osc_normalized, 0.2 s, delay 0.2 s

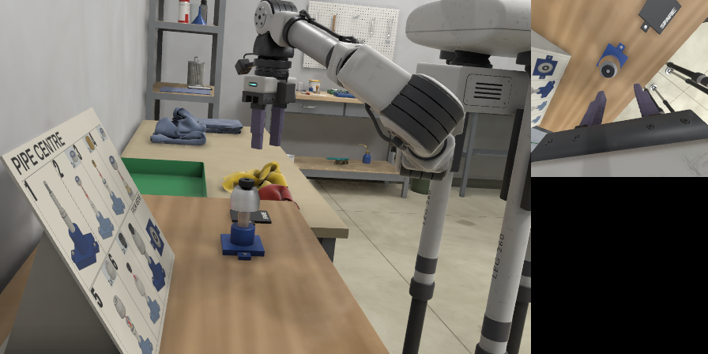R 564 13 216, 0 0 -100, -68 -73 0, 50. Base. Camera 728 1038 386, -16 -96 -23, -99 14 8

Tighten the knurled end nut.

[-0.038, 0.004, 0.015, 0.000, 0.000, 0.000, 0.10, 0.000, 0.000, 0.000]
